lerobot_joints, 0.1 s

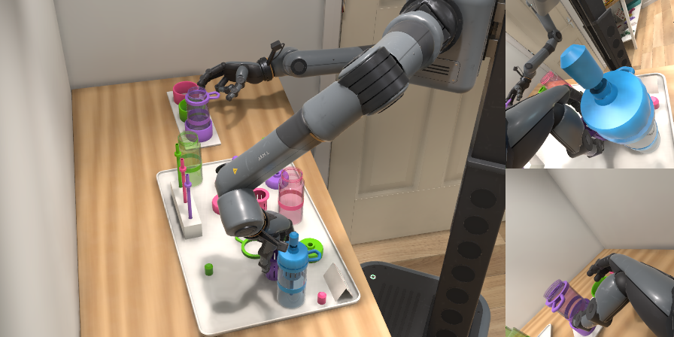R joints 6 9 -31 91 33 -14 59, 601 36 102, 24 94 -25, 97 -25 0, 75, tips 17 1 123, 28 93 125, 6 93 125, -13 40 67. L joints 41 107 -88 98 148 -61 -133, 265 503 62, 0 0 -100, 17 99 0, 56, tips 17 -10 123, 27 -83 125, 6 -83 125, -13 -40 67. Torso joints 770. Camera -85 1511 1183, 28 -72 -64, -93 -37 0
{"right_j1.pos": 6.3, "right_j2.pos": 9.3, "right_j3.pos": -30.8, "right_j4.pos": 90.8, "right_j5.pos": 33.0, "right_j6.pos": -13.8, "right_j7.pos": 58.8, "right_grip.pos": 79, "right_thumb_x.pos": 17.1, "right_thumb_y.pos": 0.9, "right_thumb_z.pos": 123.5, "right_index_x.pos": 27.8, "right_index_y.pos": 92.7, "right_index_z.pos": 124.7, "right_middle_x.pos": 5.6, "right_middle_y.pos": 92.9, "right_middle_z.pos": 124.6, "right_ring_x.pos": -13.1, "right_ring_y.pos": 39.9, "right_ring_z.pos": 66.8, "left_j1.pos": 40.5, "left_j2.pos": 107.0, "left_j3.pos": -88.3, "left_j4.pos": 98.2, "left_j5.pos": 147.6, "left_j6.pos": -61.2, "left_j7.pos": -133.1, "left_grip.pos": 59, "left_thumb_x.pos": 16.5, "left_thumb_y.pos": -10.3, "left_thumb_z.pos": 123.2, "left_index_x.pos": 26.9, "left_index_y.pos": -83.4, "left_index_z.pos": 124.6, "left_middle_x.pos": 5.6, "left_middle_y.pos": -83.2, "left_middle_z.pos": 124.6, "left_ring_x.pos": -13.1, "left_ring_y.pos": -40.2, "left_ring_z.pos": 67.0, "t1.pos": 769.9}

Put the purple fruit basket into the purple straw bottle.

{"right_j1.pos": 6.4, "right_j2.pos": 9.3, "right_j3.pos": -30.8, "right_j4.pos": 90.8, "right_j5.pos": 33.0, "right_j6.pos": -13.8, "right_j7.pos": 58.8, "right_grip.pos": 79, "right_thumb_x.pos": 17.1, "right_thumb_y.pos": 0.8, "right_thumb_z.pos": 123.4, "right_index_x.pos": 27.8, "right_index_y.pos": 92.4, "right_index_z.pos": 124.6, "right_middle_x.pos": 5.6, "right_middle_y.pos": 92.8, "right_middle_z.pos": 124.6, "right_ring_x.pos": -13.2, "right_ring_y.pos": 39.8, "right_ring_z.pos": 66.8, "left_j1.pos": 40.6, "left_j2.pos": 107.1, "left_j3.pos": -88.3, "left_j4.pos": 98.2, "left_j5.pos": 147.6, "left_j6.pos": -61.1, "left_j7.pos": -133.1, "left_grip.pos": 51, "left_thumb_x.pos": 16.5, "left_thumb_y.pos": -15.3, "left_thumb_z.pos": 123.2, "left_index_x.pos": 26.9, "left_index_y.pos": -78.4, "left_index_z.pos": 124.6, "left_middle_x.pos": 5.6, "left_middle_y.pos": -78.2, "left_middle_z.pos": 124.6, "left_ring_x.pos": -13.1, "left_ring_y.pos": -39.8, "left_ring_z.pos": 66.9, "t1.pos": 769.9}
